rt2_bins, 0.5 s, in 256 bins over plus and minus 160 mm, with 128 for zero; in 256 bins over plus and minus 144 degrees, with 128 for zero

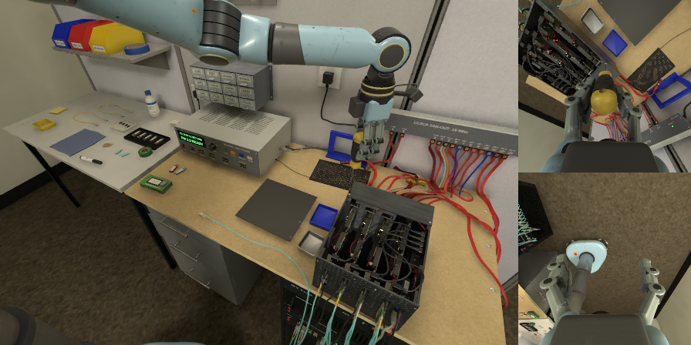R 506 -242 1056, -5 0 -100, 0 -100 0, 104. L 364 678 1045, 1 0 -100, -62 78 0, 32. Camera 423 132 1419, -42 63 -65, 86 51 -6

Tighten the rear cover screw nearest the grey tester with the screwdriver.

0 128 128 128 128 128 128 0 128 129 140 128 128 150 255
